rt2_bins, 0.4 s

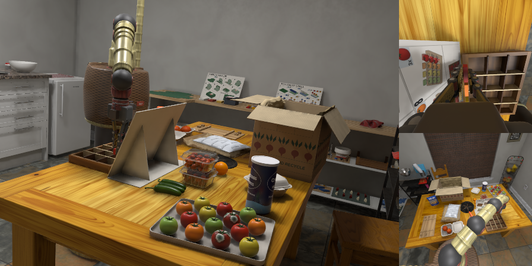R 602 -564 883, -1 0 -100, -99 -15 1, 11. Base. Camera 1622 -1582 1302, -52 83 -22, 83 55 11

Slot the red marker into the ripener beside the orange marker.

0 127 128 120 128 128 128 255 128 128 128
